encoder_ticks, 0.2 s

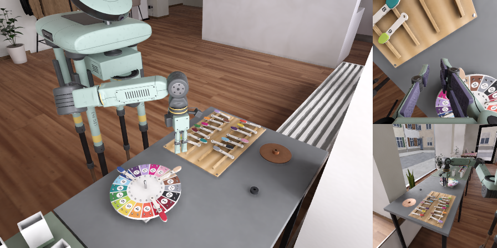R joints 68 111 -72 115 -64 96 -14, 630 -39 91, 1 -1 -100, 91 -42 1, 23. Torso joints 550. Base. Camera 1204 -535 690, -61 57 -55, 68 73 -1
2822,3310,1228,3352,1319,3145,1889,23,550,0,0,2048

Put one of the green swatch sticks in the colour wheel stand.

2817,3322,1236,3424,1346,3113,2191,23,551,0,0,2048
